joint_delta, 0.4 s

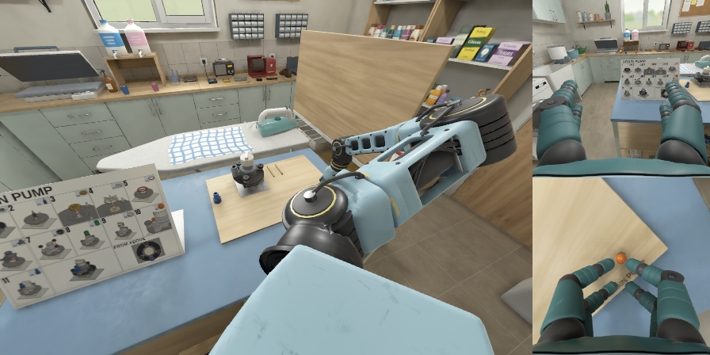R joints 62 137 -106 100 -72 53 -45, 56 -640 886, 0 0 -100, -100 3 0, 13, tips 19 -16 129, 19 13 128, -19 13 129, -19 -13 129. L joints -7 27 63 131 109 -84 55, 368 362 1202, 78 -63 -7, -63 -77 -6, 112, tips 19 66 131, 19 -66 131, -19 -66 131, -19 66 131. Torso joints 716. Base. Head -65 42. Camera 85 -77 1423, 31 -67 -67, -91 -42 0

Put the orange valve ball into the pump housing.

R504487483493497484501511t500496502i500506502m500507502r500493502
